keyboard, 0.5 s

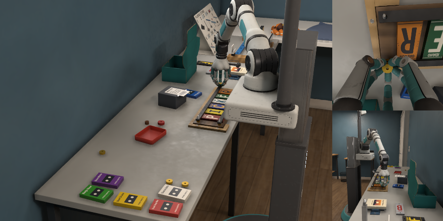R 295 1022 2587, 0 100 0, -97 0 -24, 20, tips 0 -19 146, 16 -6 146, 11 14 146, -10 15 146, -17 -5 147. Base. Camera 1078, 0 42 91, 100 1 0

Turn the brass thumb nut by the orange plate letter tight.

> d1 e56 x15 index 1 1 1 ring -1 -1 1 little -1 -1 1
